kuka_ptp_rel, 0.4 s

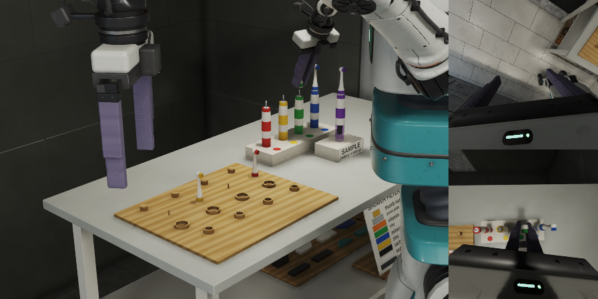R joints 68 110 -88 101 -105 51 -135, 320 -687 191, 30 -31 -90, -71 -70 0, 15. L joints -33 129 32 83 123 -87 13, 471 422 392, 0 0 -100, 0 -100 0, 128. Torso joints 388. Base. Camera 178 1340 769, 16 -92 -36, -99 -17 -2

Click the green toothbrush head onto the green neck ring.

R: PTP_REL {A1 -0.21, A2 -0.48, A3 -0.40, A4 -0.30, A5 -0.31, A6 -0.53, A7 0.41}
R: GRIP(0.3)
L: PTP_REL {A1 -0.05, A2 0.03, A3 0.01, A4 -0.03, A5 0.01, A6 0.02, A7 -0.01}
